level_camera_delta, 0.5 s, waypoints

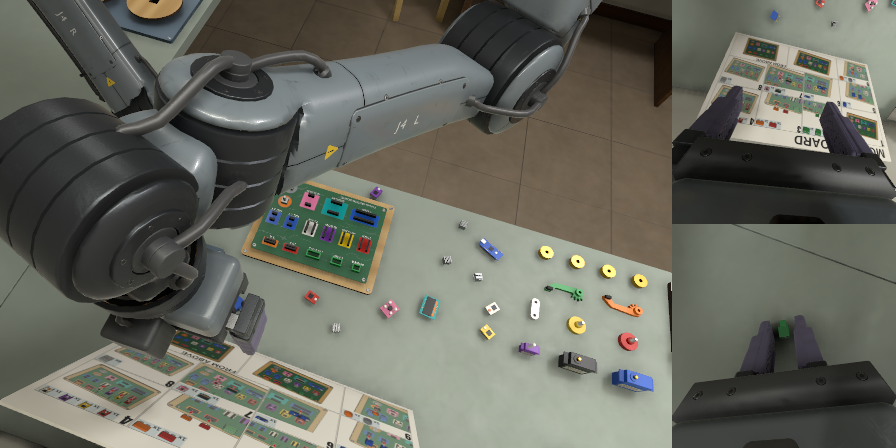R -313 683 322, -66 71 -24, -34 0 94, 27. L -93 378 92, 0 100 0, 96 0 -29, 94. Base. Camera 703, 7 89 45, 100 -8 0

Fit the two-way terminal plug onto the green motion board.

R500500499500500500476 L500500500 B500500500
